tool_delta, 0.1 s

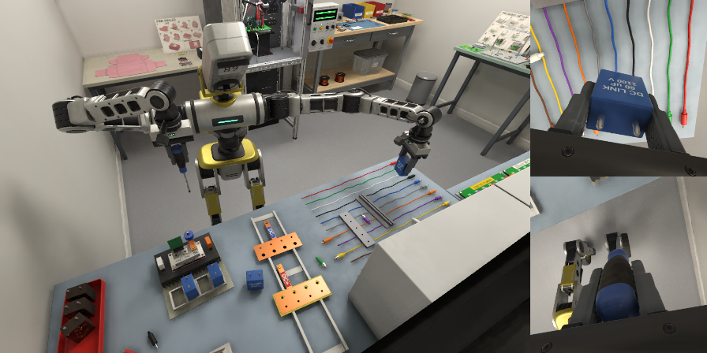R -263 509 610, 0 100 0, -96 0 -29, 29. L 541 646 743, 0 100 0, -9 0 100, 50. Base. Camera 807, 0 69 72, 100 0 0

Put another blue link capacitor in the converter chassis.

R500500500500500500471 L541481493500500500490 B500500500
